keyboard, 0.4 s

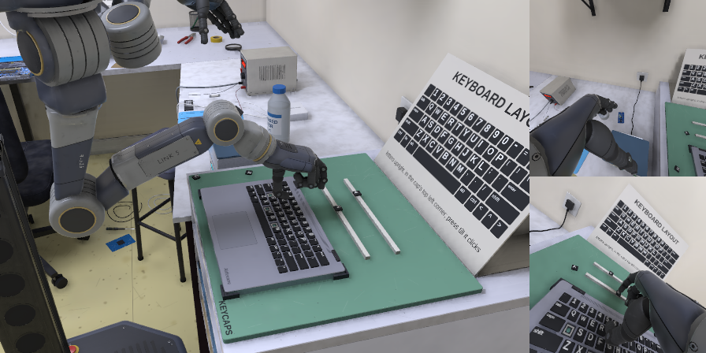R 75 547 828, 22 98 5, 95 -22 20, 39, tips 15 11 118, 15 86 121, 6 44 72, -10 40 63, -21 39 56. L -103 324 1167, 35 86 -36, -65 -6 -76, 96, tips 15 12 123, 21 -106 124, 4 -106 125, -13 -107 122, -28 -104 102. Base. Camera 607, 0 53 85, 100 0 0

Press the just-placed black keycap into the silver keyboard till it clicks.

R> d4 f13 w1 l1 z8 thumb -1 -2 1 index 0 4 1 ring 0 0 1 little 0 1 1
